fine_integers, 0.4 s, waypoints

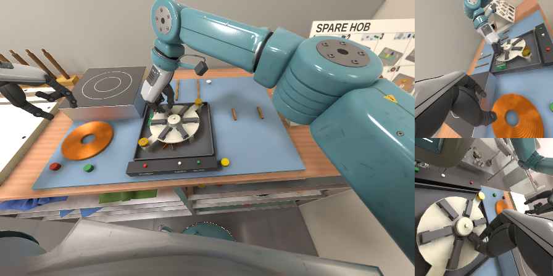R 481 183 84, 28 -1 -96, -65 73 -20, 2, tips 15 35 125, 16 60 125, 7 44 64. L 383 423 140, 1 0 -100, -83 56 0, 25, tips 15 -19 125, 15 -74 125, 6 -44 74. Base. Camera 169 9 391, 57 7 -82, 13 -99 0
48115,18319,8364,-10558,26769,-1647,233,1494,3484,12459,1556,6003,12527,693,4432,6419,38272,42274,13967,-14659,27709,1,2462,1470,-1937,12454,1512,-7445,12544,618,-4355,7441,0,0,0

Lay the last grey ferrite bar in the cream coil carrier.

48089,18517,7964,-10335,26801,-1952,0,1518,3988,12339,1602,5481,12387,689,4418,6530,38272,42327,13925,-14659,27710,2,2489,1465,-1895,12450,1463,-7416,12536,612,-4362,7376,-4,42,5
